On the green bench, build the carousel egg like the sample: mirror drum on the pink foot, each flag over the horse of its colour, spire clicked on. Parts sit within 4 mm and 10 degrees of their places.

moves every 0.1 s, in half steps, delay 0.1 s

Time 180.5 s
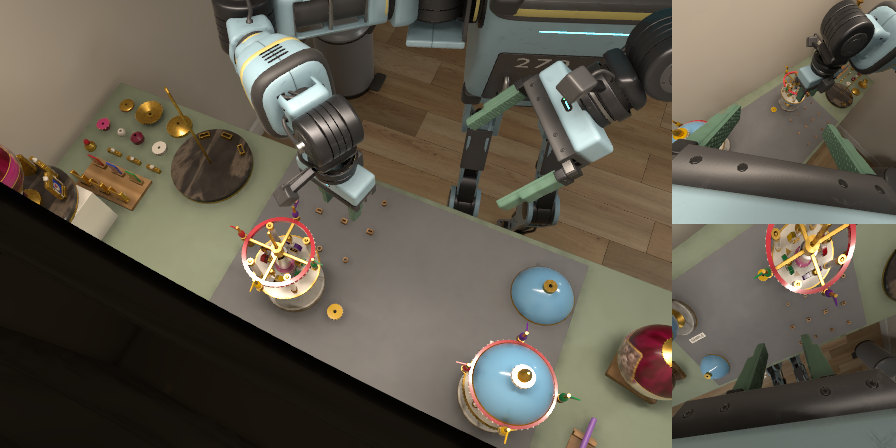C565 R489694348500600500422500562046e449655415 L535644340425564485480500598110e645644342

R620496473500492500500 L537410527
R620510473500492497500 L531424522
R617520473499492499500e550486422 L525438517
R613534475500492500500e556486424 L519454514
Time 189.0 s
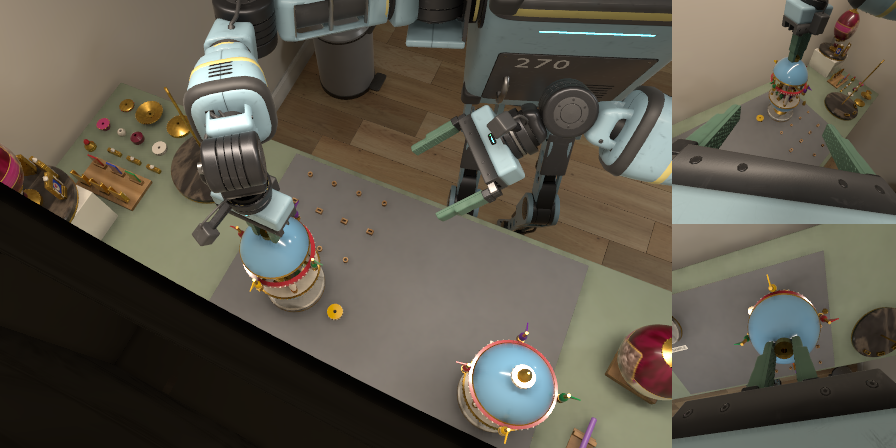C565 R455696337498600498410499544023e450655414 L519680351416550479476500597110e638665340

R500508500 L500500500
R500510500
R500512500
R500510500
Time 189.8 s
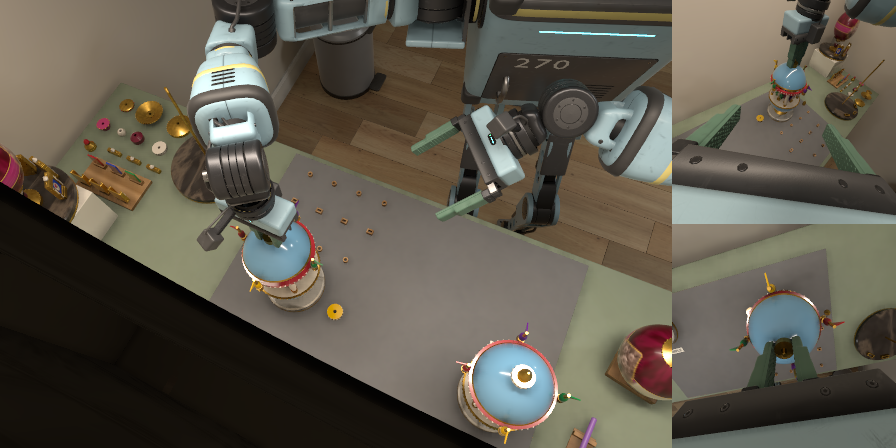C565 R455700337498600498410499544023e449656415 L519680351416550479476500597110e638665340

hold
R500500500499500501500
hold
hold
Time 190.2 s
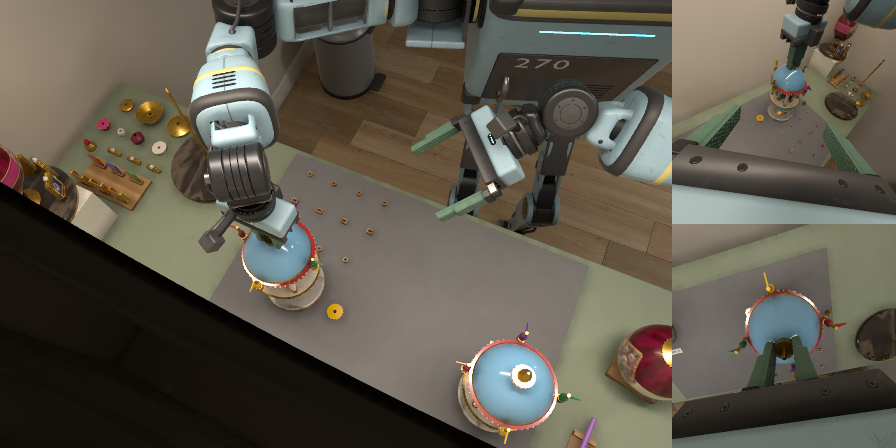C565 R455702337497600498410499544023e449656415 L519680351416550479476500597110e638665340

R499502499500500500510
hold
hold
hold
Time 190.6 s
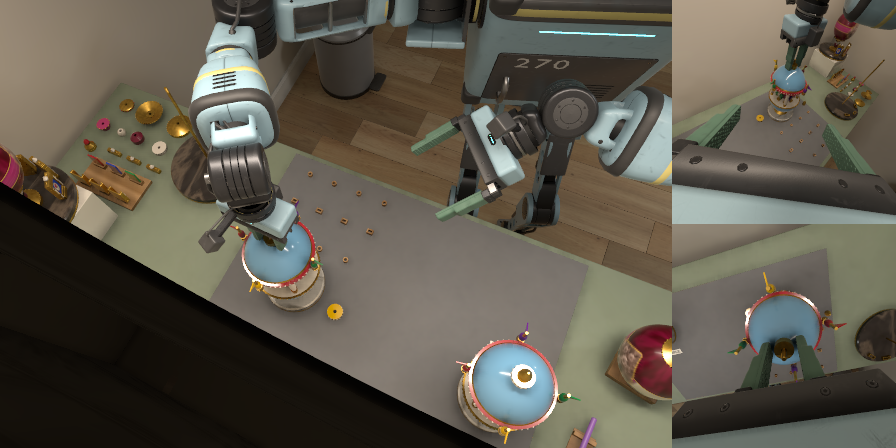C565 R455702337497600498410499544033e449656415 L518680351416550479476500597110e638665340

hold
hold
hold
hold
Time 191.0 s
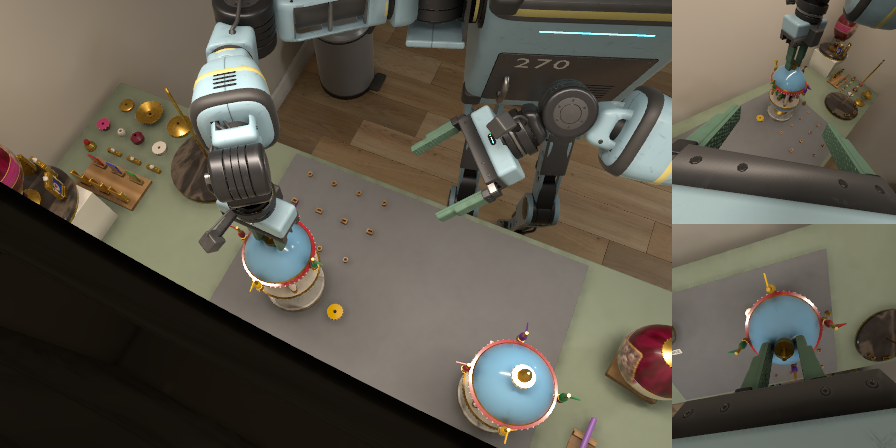C565 R455702337497600498410499544033e449656415 L519680351416550479476500597110e638665340

hold
hold
hold
R500478500499500499521
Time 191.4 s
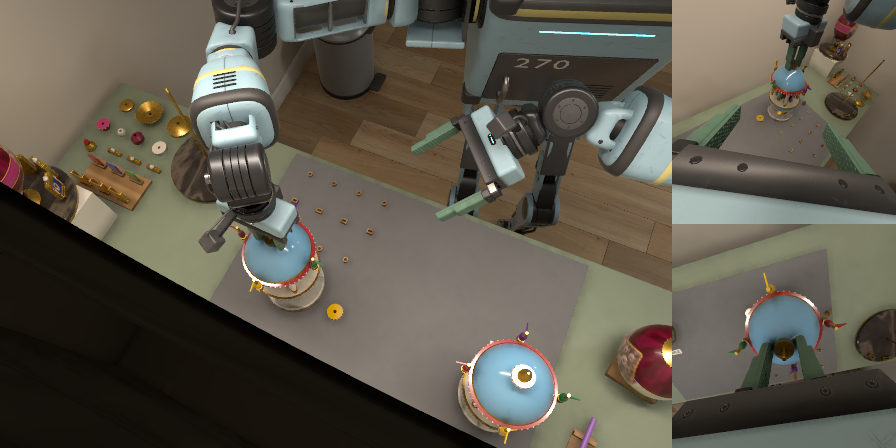C565 R455702337497600498410499544033e449656415 L519680351416550479476500597110e638665340

R499452501
R489426504496504499500
R476416497493510502500
R458424463489516506500
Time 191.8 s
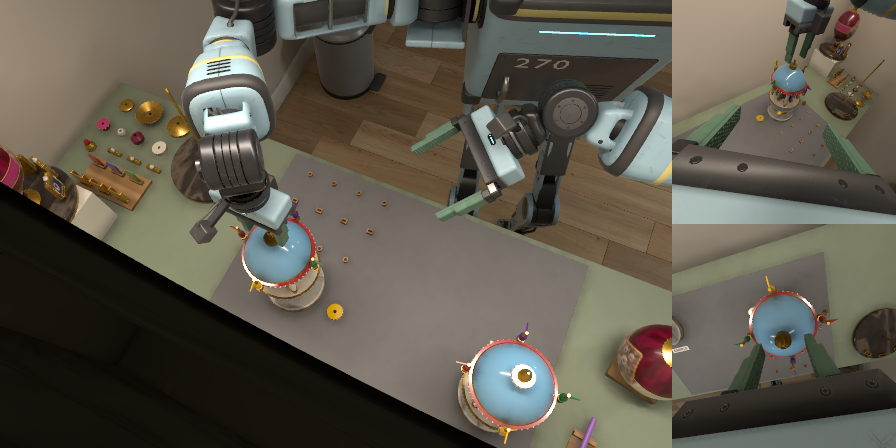C565 R454693337498600496411500545054e449654415 L519680351416550479476500597110e638665340

R454452425485522511500e525468447
R482512409484526512500e524484449
R517566411482528514500
R539598423483528517500
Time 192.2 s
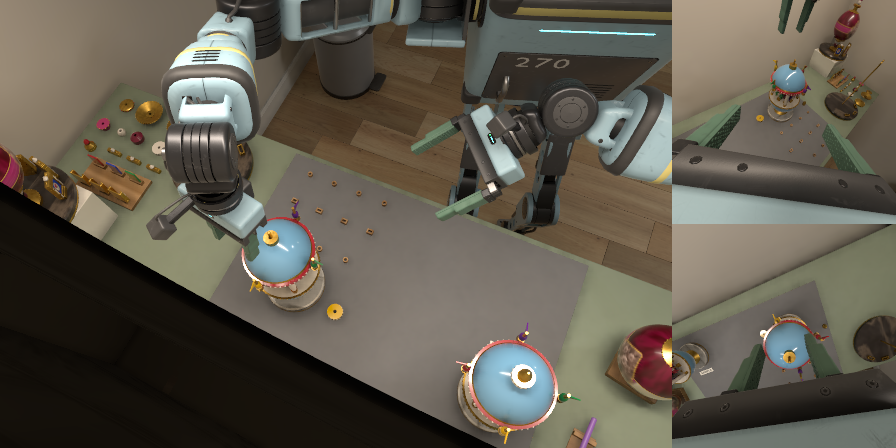C565 R447683324490599486419500558054e454649407 L518680351416550479476500597110e638664340

R548602433481528518500
R553608440483528517500
R555608444484528518500e525526450
R555608450486526519500e535524440
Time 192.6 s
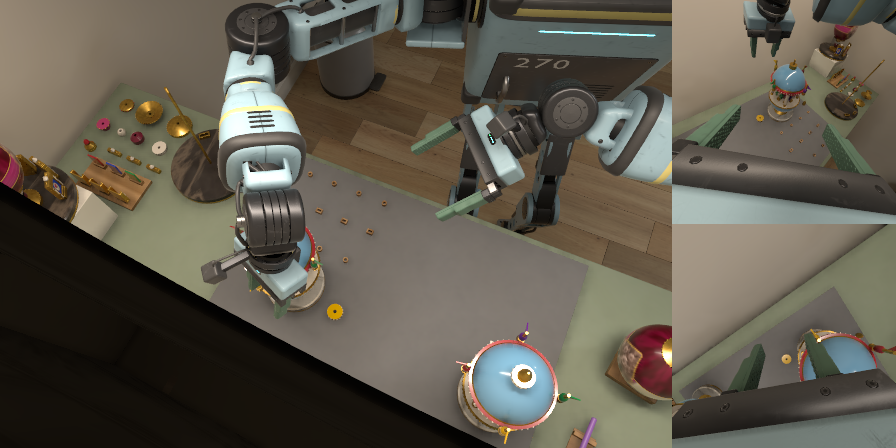C565 R457704309475594478433500574054e457655398 L518680351416550479476500597110e638664340

R555608456486526519500e541532435
R554612473487526518500e542542441
R548610491488526519500e541546448
R538606526488526519500e526546467
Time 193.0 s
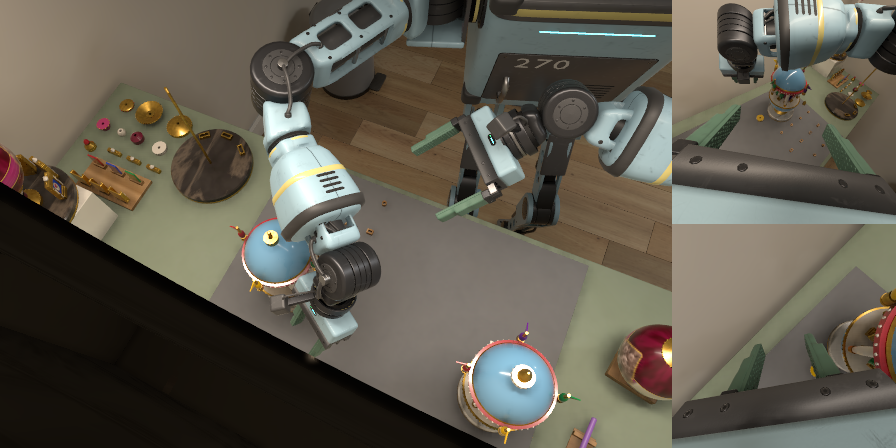C565 R469728300458587476449499586054e465662385 L519680351416550479476500597110e638665340

R529600558491526519500e512544487
R514572574492520515500e495532506
R505550576495512509500e483520519
R498532565499506504500
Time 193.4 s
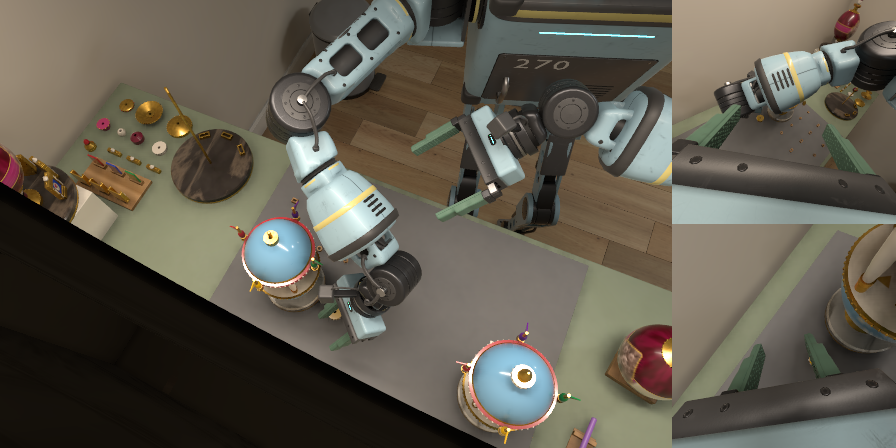C565 R475749311443579479465500594054e469671381 L519680351416550479476500597110e638665340

R499520547
R499510526500502500500
hold
hold
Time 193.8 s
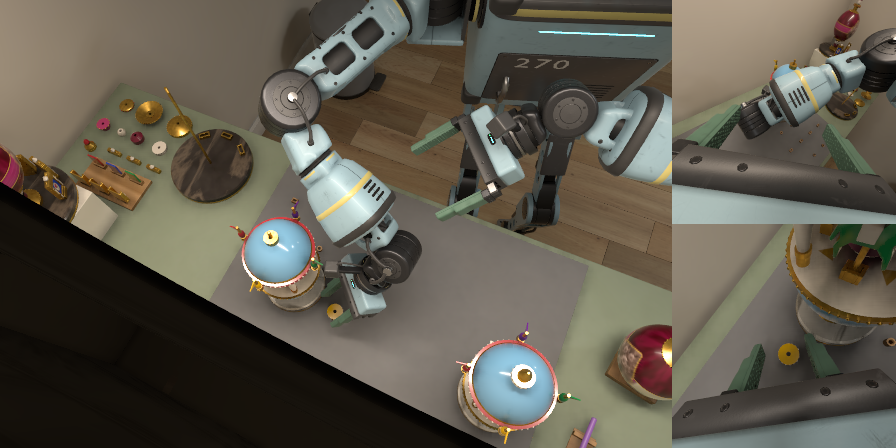C565 R475753321440578479468500595054e465673385 L518680351416550479476500597110e638665340

hold
R500516500
R500532500
R500536500
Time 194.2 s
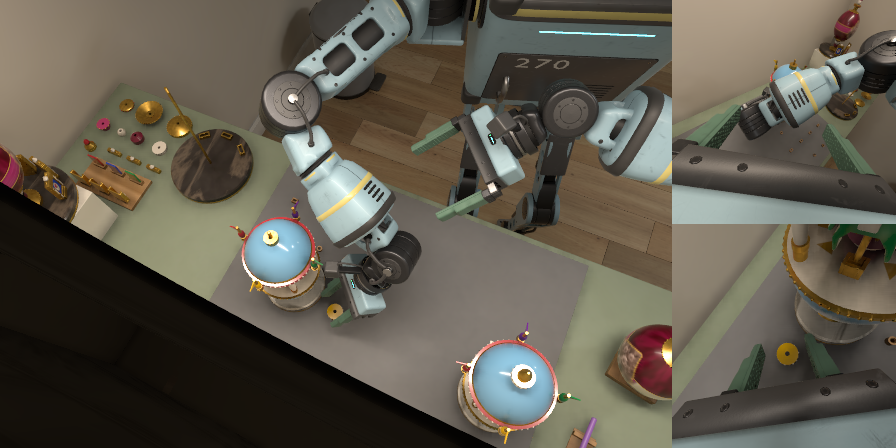C565 R475757321441578480468500595054e466675384 L519680351416550479476500597110e638665340

R501530499
R501516499
R500506500
hold
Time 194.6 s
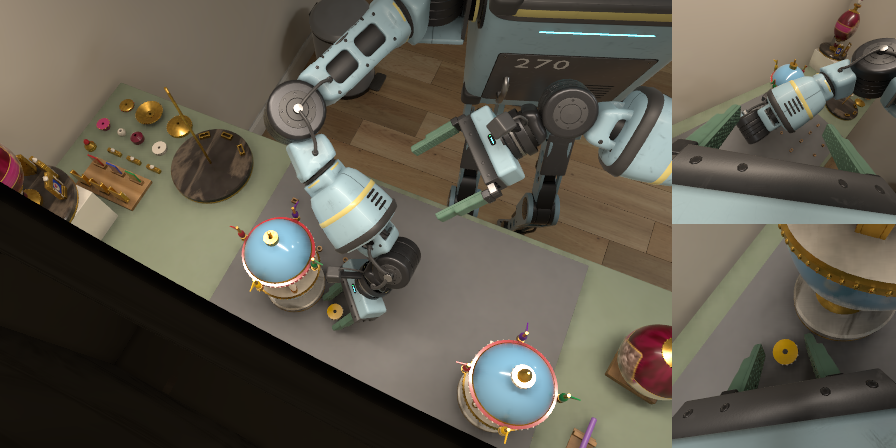C565 R475761321441578480468500595054e467677384 L519680351416550479476500597110e638665340

hold
R500500500500500500472
hold
hold
hold
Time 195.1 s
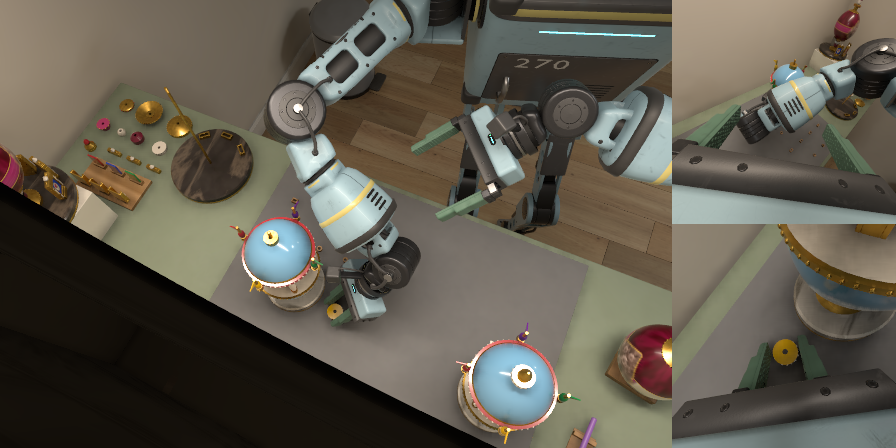C565 R475761321441578480468500595031e467677384 L519680351416550479476500597110e638665340

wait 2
R500494500500500500494
R500484500e497486500
R500472497e497480500
R499466492
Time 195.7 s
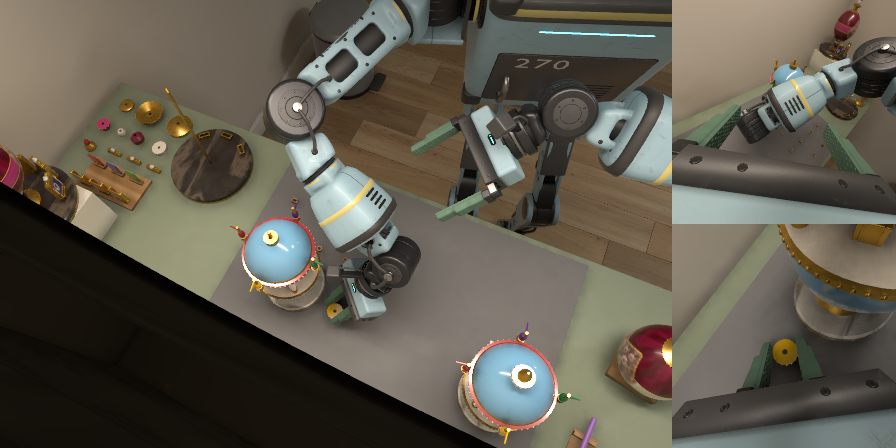C565 R475759321441578480468500595031e466675384 L519680351416550479476500597110e638665340

R499458480
R498456472
R498450460
R497446455
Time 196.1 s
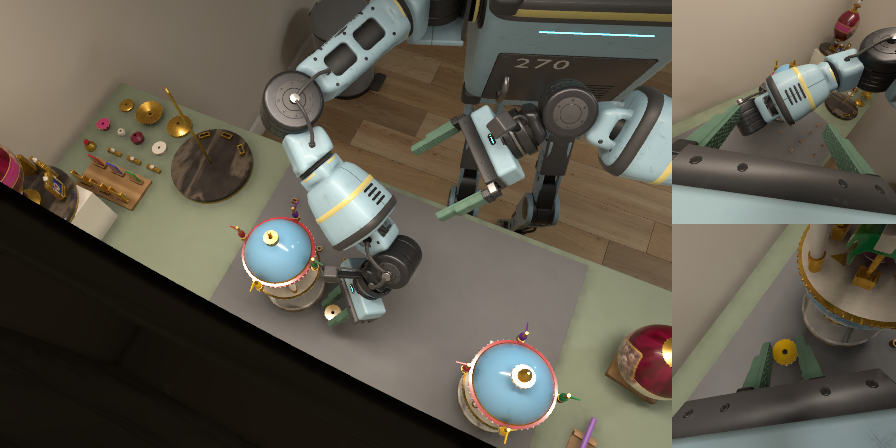C565 R475750316440578480468500595031e467671383 L518680351416550479476500597110e638665340

R496444451e517472483
R495444448
R495442448
R494442452
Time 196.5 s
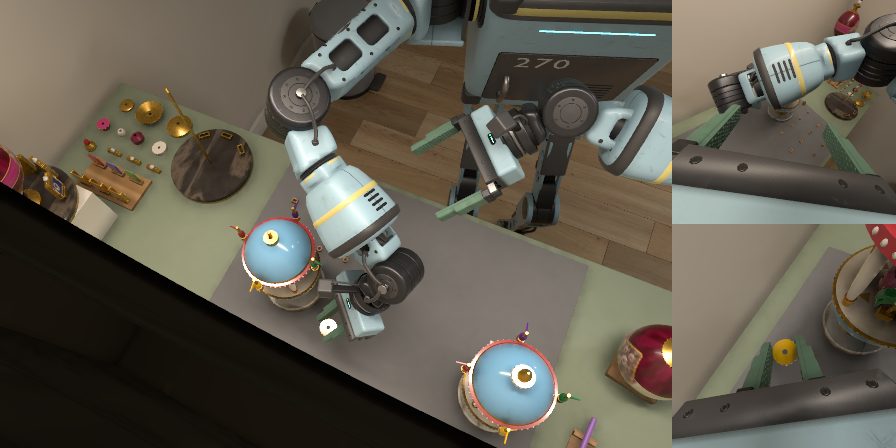C565 R474739307440578480468500595031e470667380 L518680351416550479476500597110e638664340

R492434461
R493428475e508466494
R491426489e499462504
R490426505e490464515
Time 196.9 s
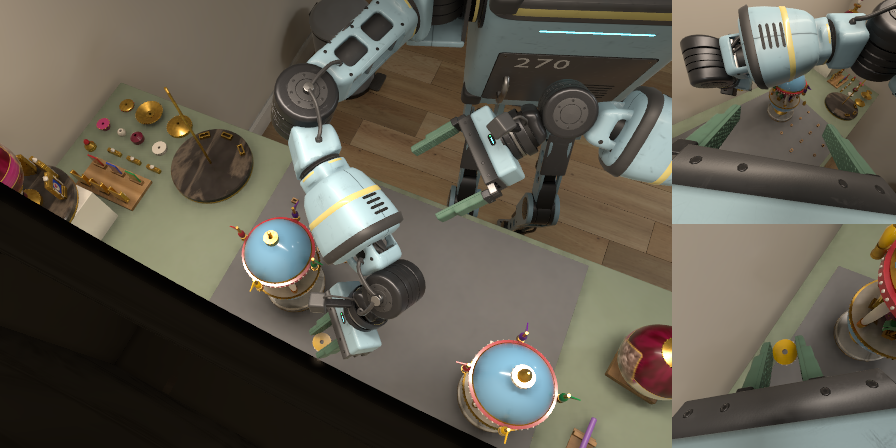C565 R472723298440577480468500595031e473659377 L519680351416550479476500597110e638665340

R488426519e482466524
R489432533501500499500e475468531
R490436542e471468539
R490440547
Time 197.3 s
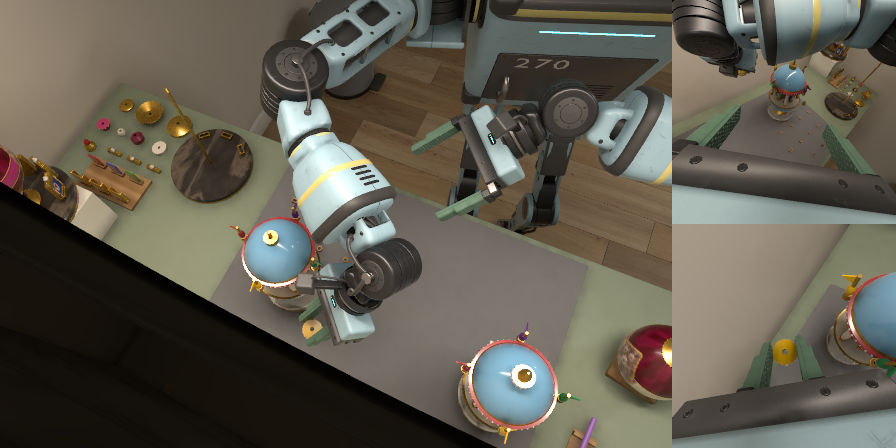C565 R470709302440578479468500595031e469654382 L519680351416550479476500597110e638665340

R492442549500490500500
R490446550501476501500
R489446549500466500500
R489450549500460500500
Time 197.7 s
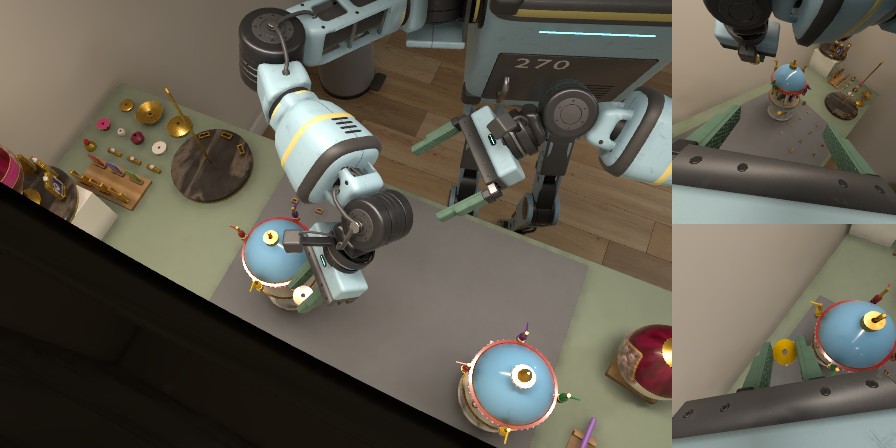C565 R468695313443577473456500590031e458649398 L519680351416550479476500597110e638665340

R486452552500456500500
R483454552500454500500
R478464552501456499500
R472476550501460499500
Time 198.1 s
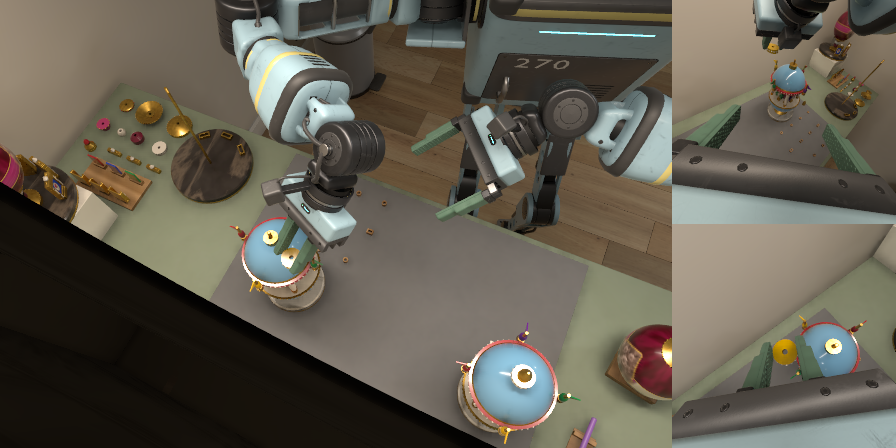C565 R465685323453577457432500574031e451651413 L519680351416550479476500597110e638665340

R467492543500462500500
R465506533500466500500
R468518525500474500500
R474526517500484500500
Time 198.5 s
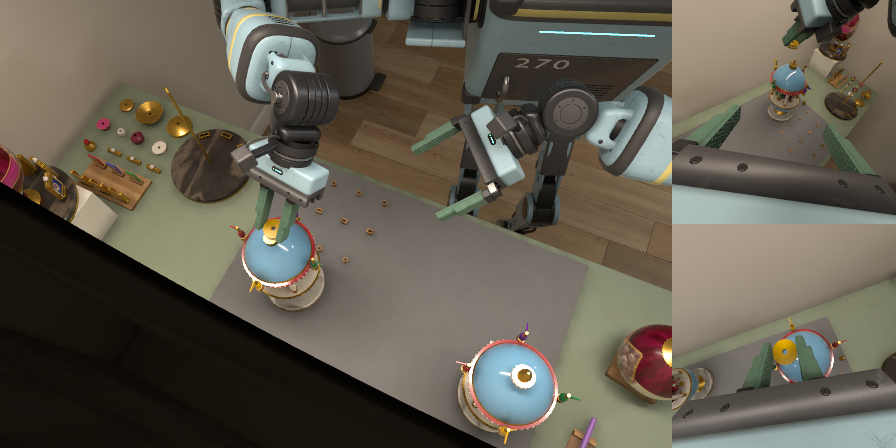C565 R457683333469578445413500550031e445660434 L518680351416550479476500597110e638665340

R485526511501490501500
R492524506
R497518503
hold
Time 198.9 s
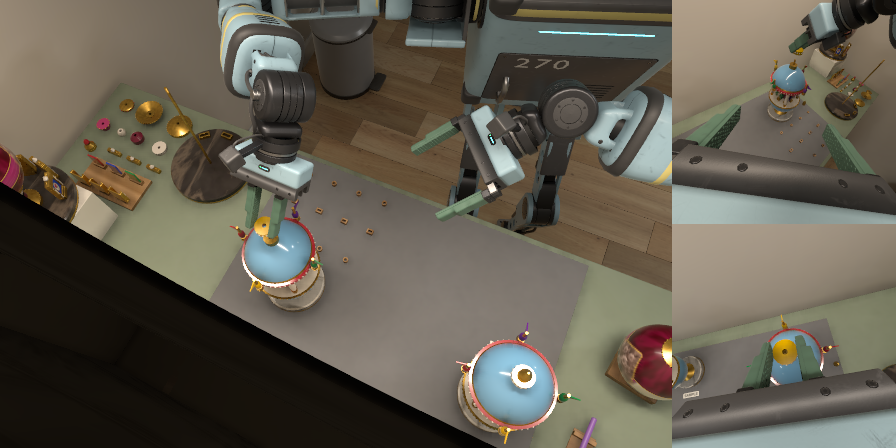C565 R455688335472578444410500544031e445663438 L519680351416550479476500597110e638665340

hold
hold
R501502499
R501504499
R501508499
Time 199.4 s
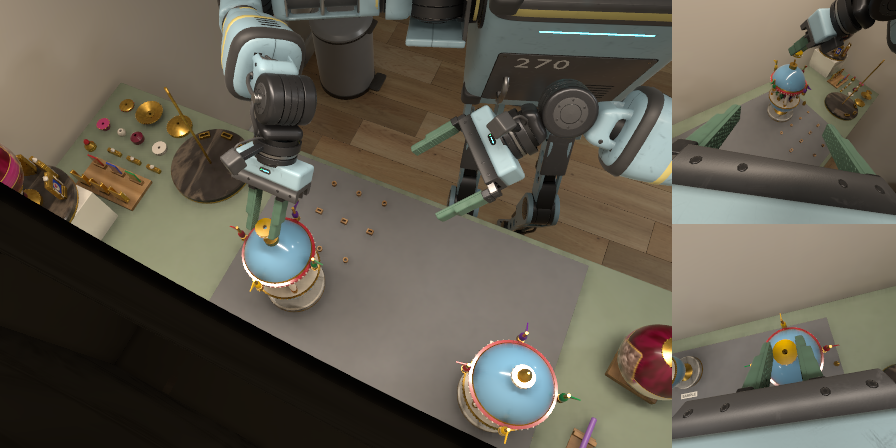C565 R455689335472578444410500544031e445663438 L519680351416550479476500597110e638665340

R500510500
R500510500
R500512500
R500512500
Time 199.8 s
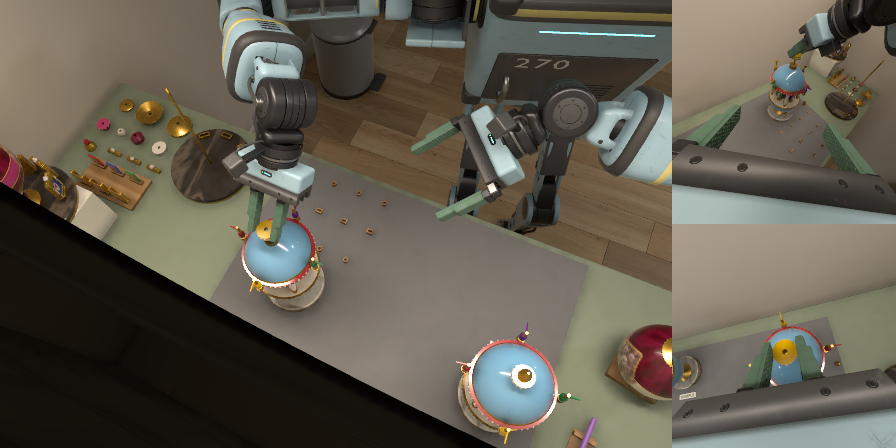C565 R455691335472578444410500544031e445664438 L519680351416550479476500597110e638665340

R500512500
R500510500
R500510500
R499512499
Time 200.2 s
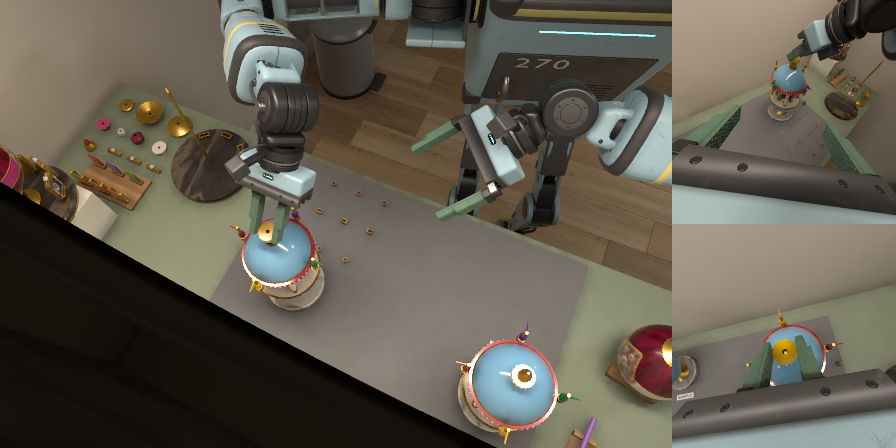C565 R455694335472578444410500544031e445664438 L519680351416550479476500597110e638665340

R499512499
R499512499
R499512499
R499508499499500501500
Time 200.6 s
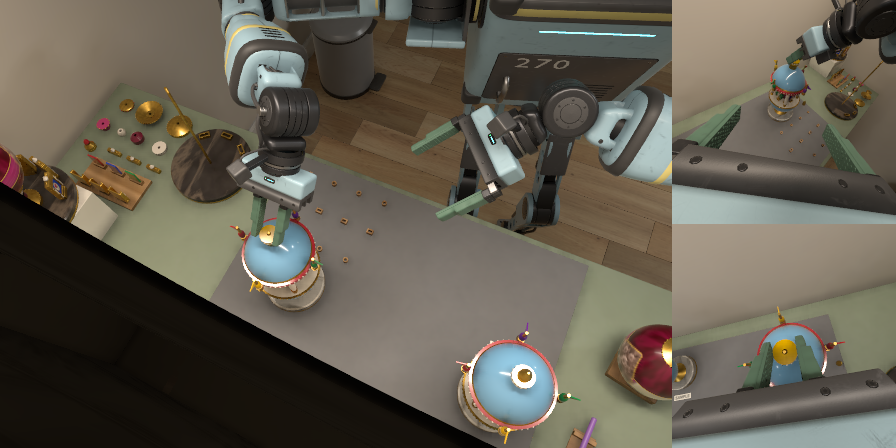C565 R455696335472578444410500544031e445665439 L519680351416550479476500597110e638665340

R499504499
hold
hold
R499502499500500500511
hold
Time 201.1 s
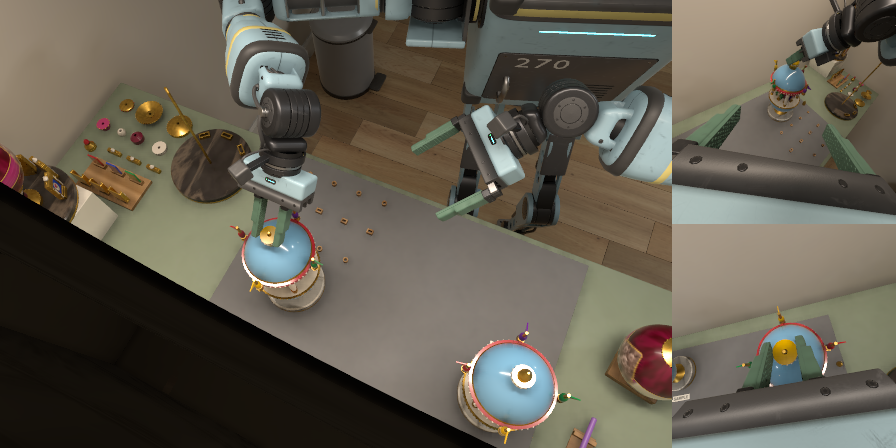C565 R455697335472577443410500544031e445665439 L519680351416550479476500597110e638665340

hold
hold
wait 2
R503482508
R505464518500498497500
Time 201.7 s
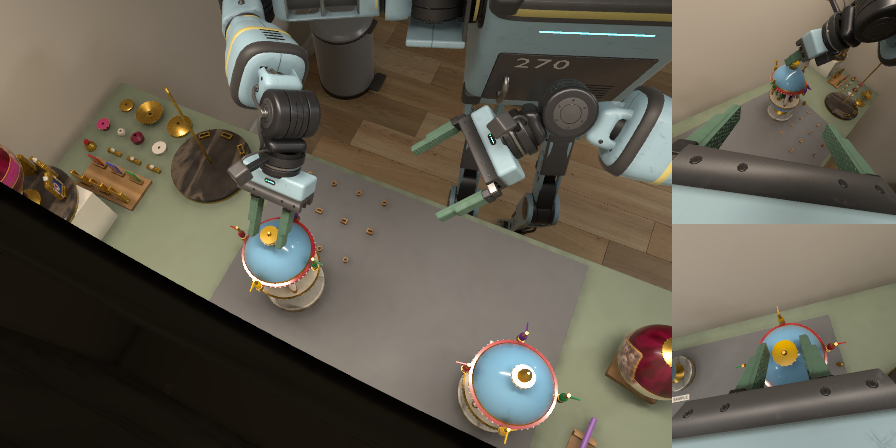C565 R455697336472577443410499544042e445665439 L519680351416550479476500597110e638665340

R500458540503494497500
R487466563507488495500
R474492581512480495500
R463526587515474495500e513552576
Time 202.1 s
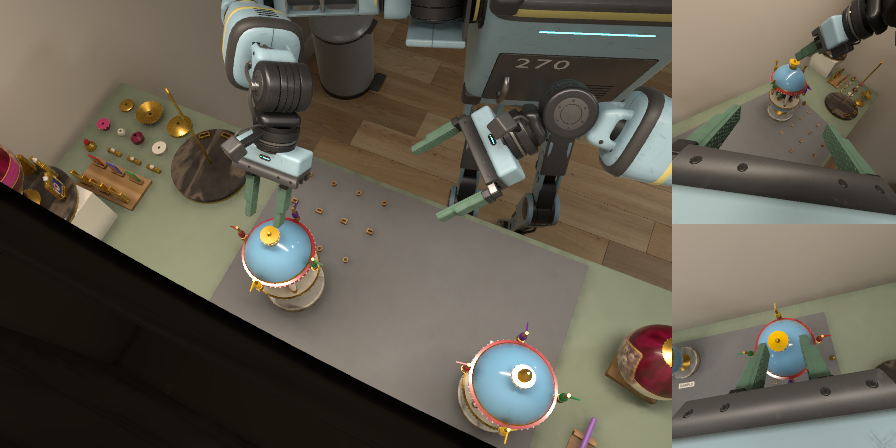C565 R454689344476579444408500540042e445667446 L519680351416550479476500597110e638665340

R459564571518470495500e515552564
R459594546519470493500e513536543
R462606525520470496500e507514525
R465618515520470499500e503508508
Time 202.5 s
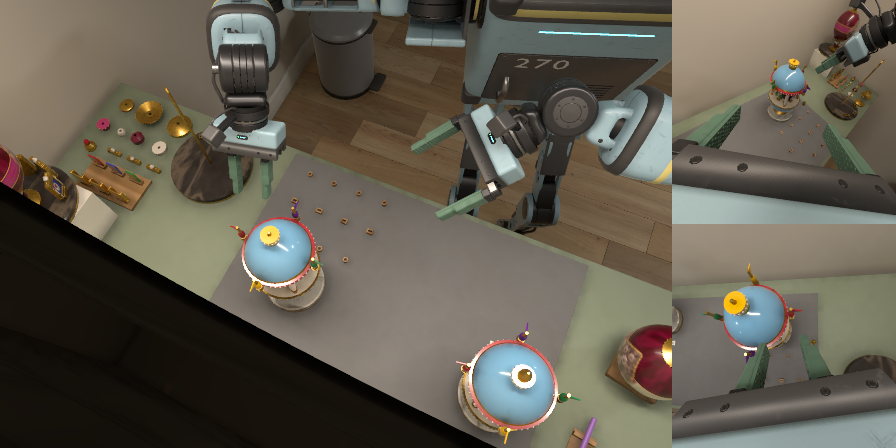C565 R445701358490586451402501520042e448677459 L518679351416549479476500597110e638664340

R466614508520470499500
R466612505518470500500
R466614505520472502500
R468604503517474502500
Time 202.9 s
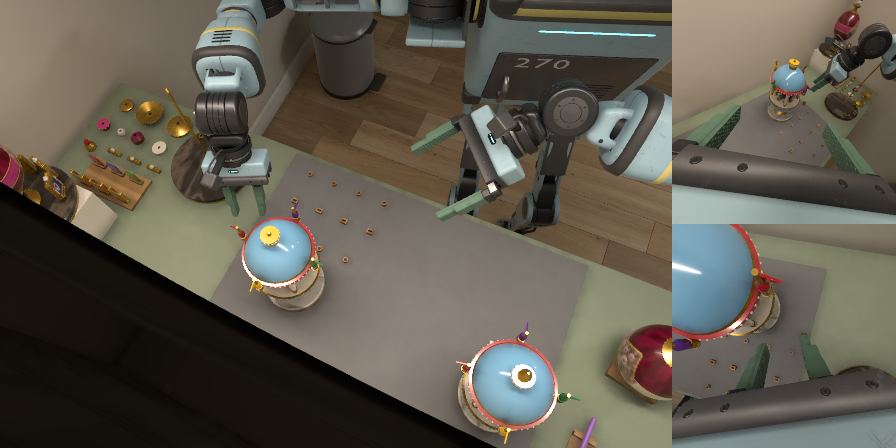C565 R438726361501593463400500497042e447676458 L519680351416550479476500597110e638664340

R472590502511478502500
R477576501509486502500
R483556501506494502500
R487540499501498501500
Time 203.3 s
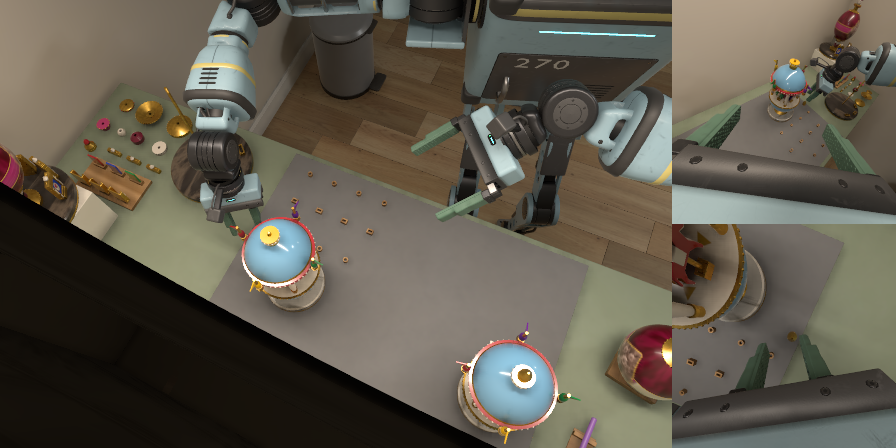C565 R432747361505596474402500482042e445672448 L518680351416550479476500597110e638665340

R493522499
hold
hold
hold
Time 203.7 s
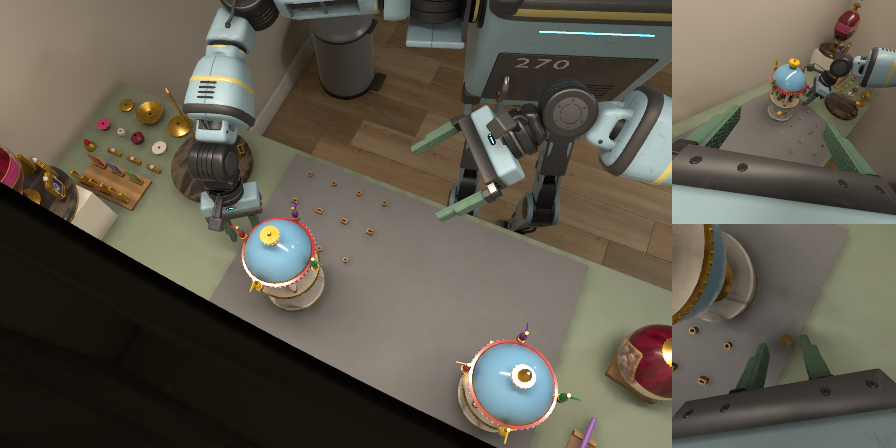C565 R430752361505597474402500481042e445671445 L518680351416550479476500597110e638665340

hold
R500516497500500500496
R497532495
R497536495
R500530497
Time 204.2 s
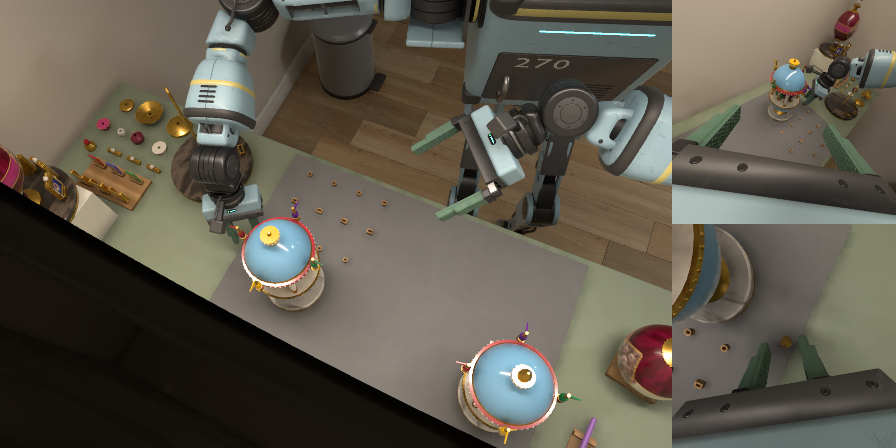C565 R430757361505597475402500481038e445671442 L519680351416550479476500597110e638665340

R499518501
hold
hold
hold
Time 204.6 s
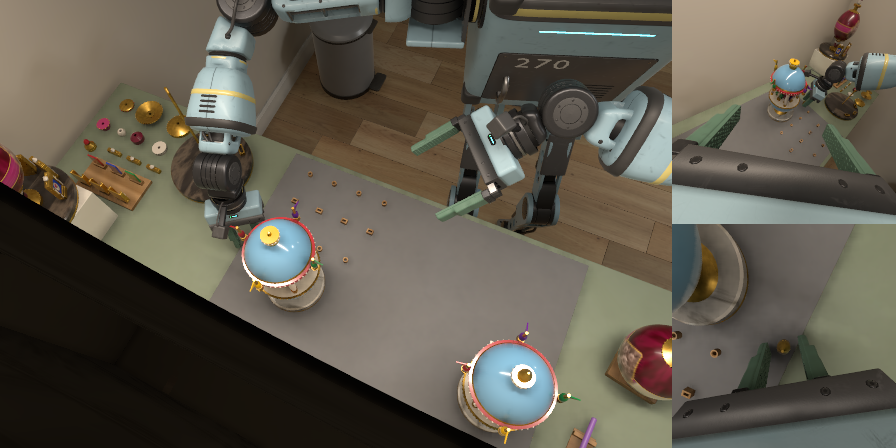C565 R430760361505597474402500481038e445671441 L519680351416550479476500597110e638665340

R501500499500500500470
hold
hold
hold
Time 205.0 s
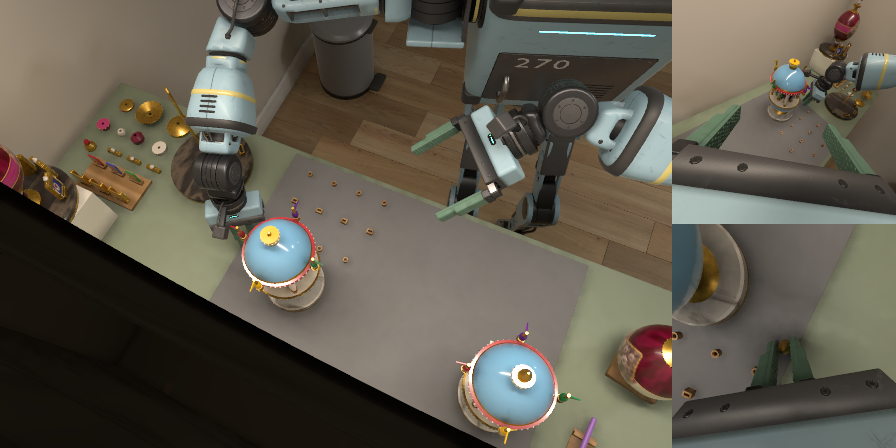C565 R430760361505597474402500481017e445671441 L519680351416550479476500597110e638665340

R500498500
R500480500
R500458500
R500432500
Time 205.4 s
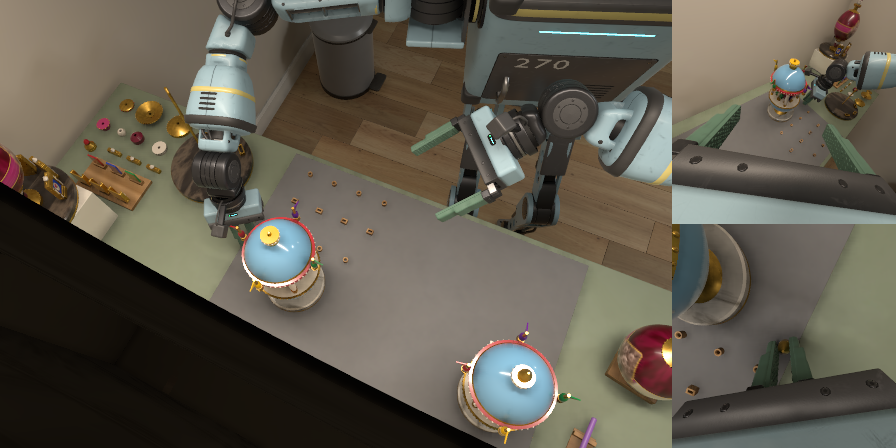C565 R430755360505597474402500481016e445671443 L518680351416550479476500597110e638665340

R500412503
R501394501
R500382500
R501378499501498499500
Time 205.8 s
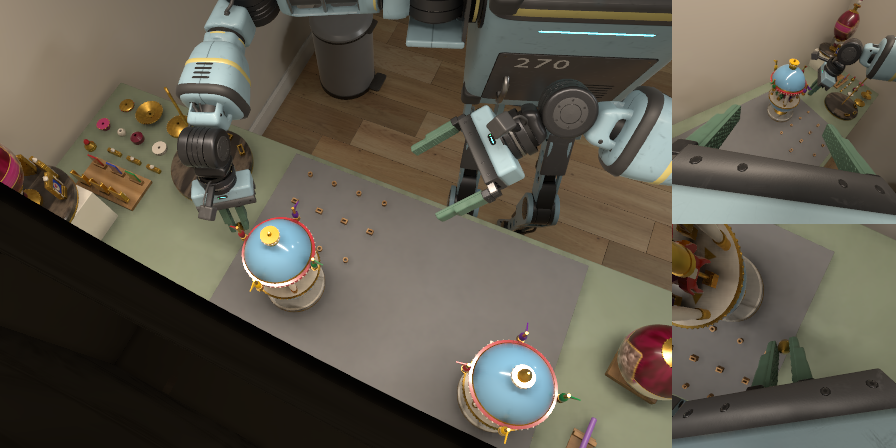C565 R430737361505596474402500481016e445671449 L518680351416550479476500597110e638665340

R505378497
R512378489
R521380479
R536390465
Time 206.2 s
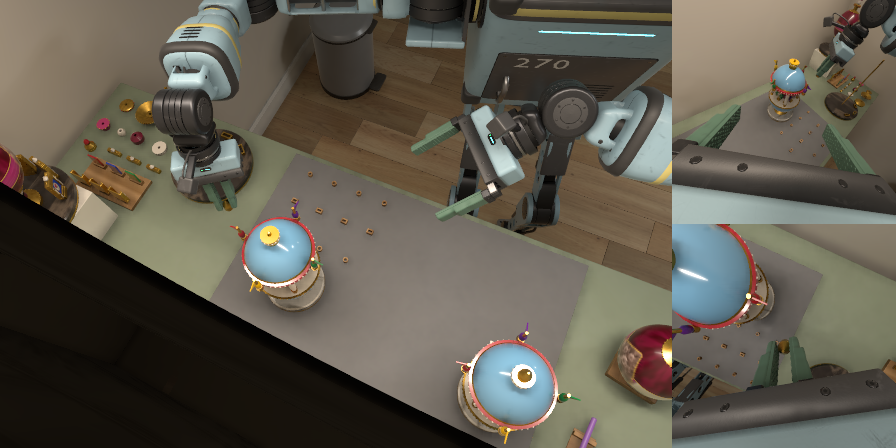C565 R431710359505597474402500480016e445669449 L518680351416550479476500597110e638665340

R552402453
R566422441
R572442433
R568460435e507464437
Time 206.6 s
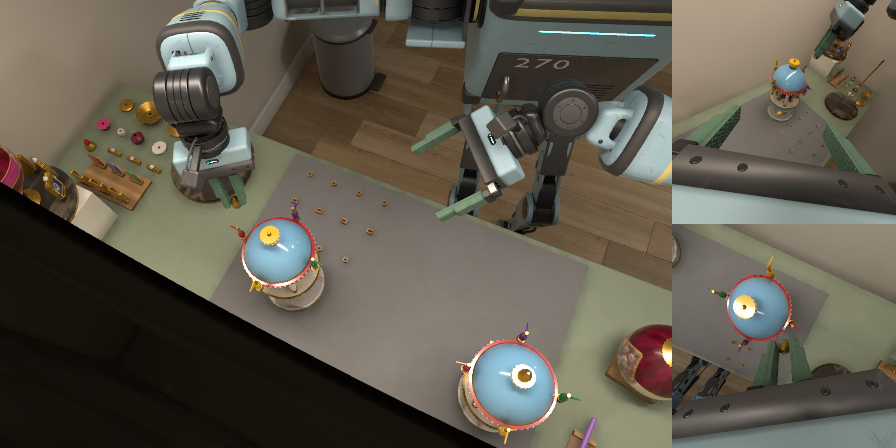C565 R445689346505597475402500480016e445661434 L519680351416550479476500597110e638665340

R560476444e510466450 Le500496500
R543496461
R524514476
R511510488
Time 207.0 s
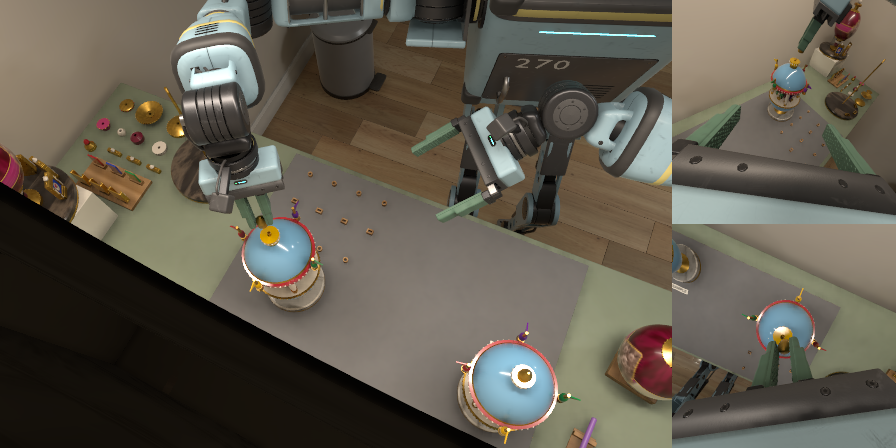C565 R455687337505597475402500480016e447656425 L519680351416550479476500597110e638664340

hold
hold
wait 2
R499504499
R499508499
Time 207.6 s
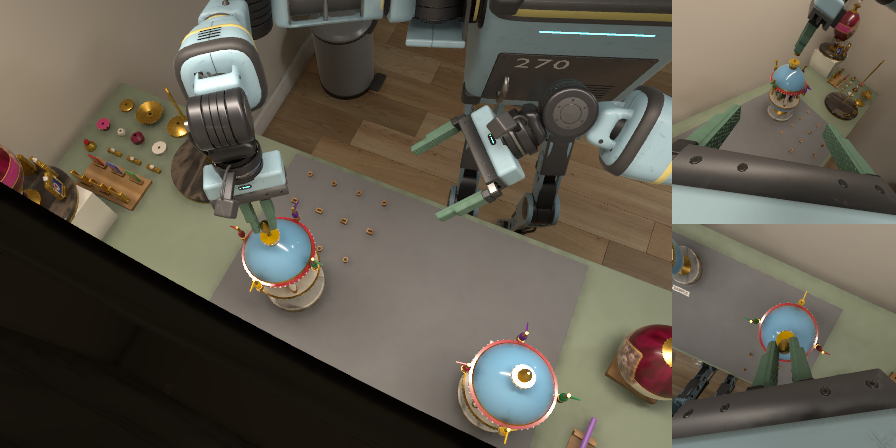C565 R456688337505597475402500480016e447656425 L519680351416550479476500597110e638664340

R499510499
R500510500
R500510500
R500510500
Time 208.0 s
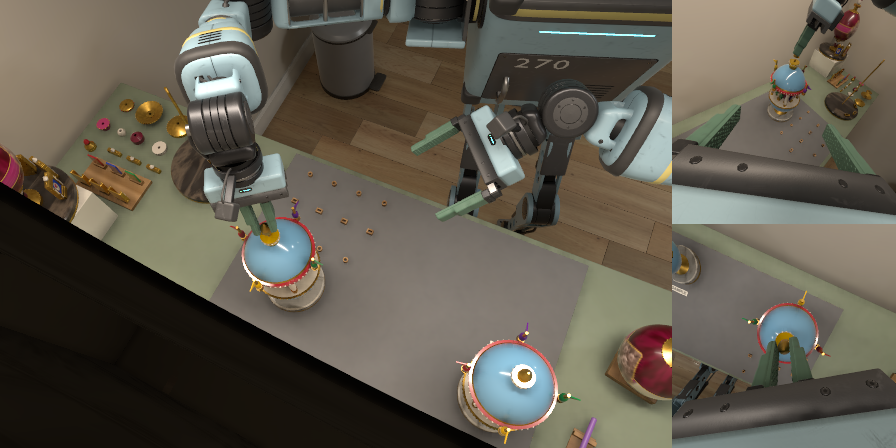C565 R456690337506597475402500480016e447657425 L519680351416550479476500597110e638664340

R500512500
R500512500
R499512501
R499508501
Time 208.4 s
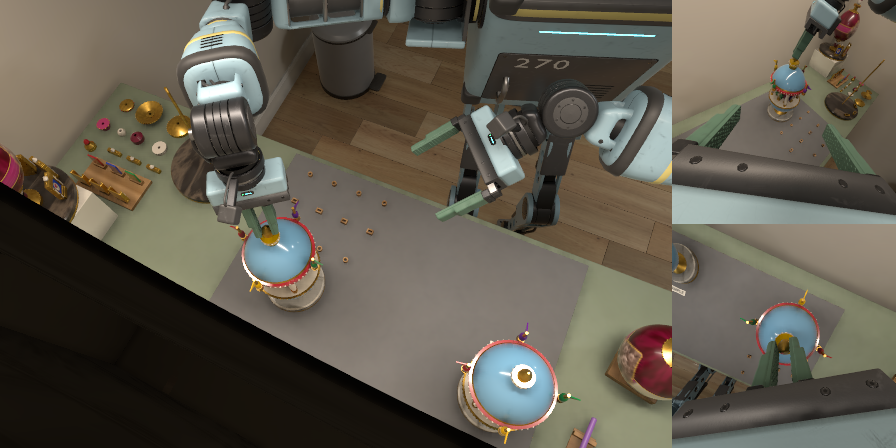C565 R456692337506597475402500480016e446658426 L519680351416550479476500597110e638664340

hold
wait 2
R499504499
R499508499
R499512499
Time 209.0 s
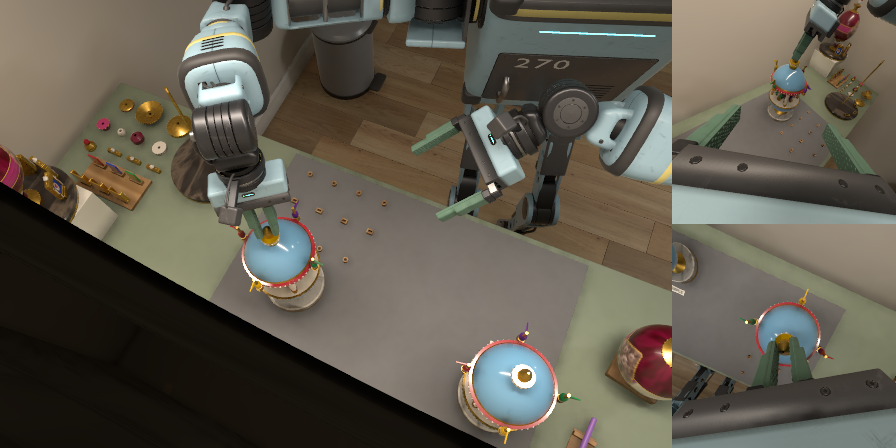C565 R456693337506597475402501480016e446658426 L519680351416550479476500597110e638664340

R497516500501500501500
R497520500
R497524500
R497526500
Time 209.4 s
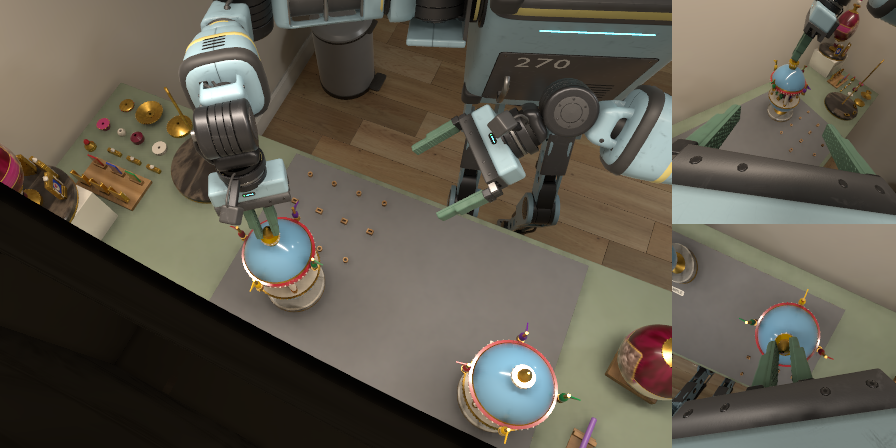C565 R456693337505596474402500480016e446658426 L519680351416550479476500597110e638664340

R497526500
hold
hold
R497520500
R497512500
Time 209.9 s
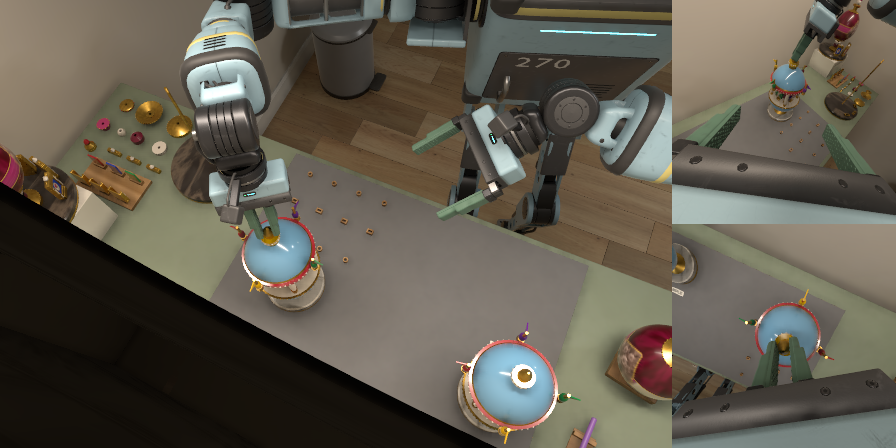C565 R456694337505596473402500480016e446659426 L519680351416550479476500597110e638664340

R497506500
R497500500
R499498499
R499496499
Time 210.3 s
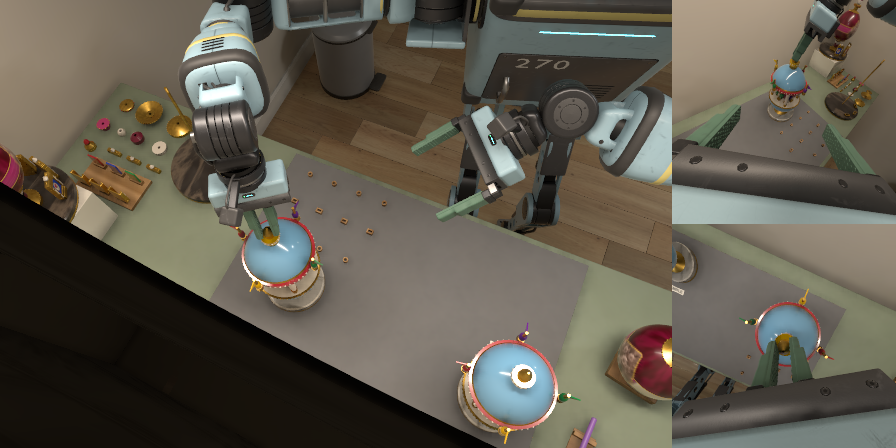C565 R456694337506597475402501480016e446658426 L519680351416550479476500597110e638664340

hold
hold
R500500500500500500500
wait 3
R500500500500500500510
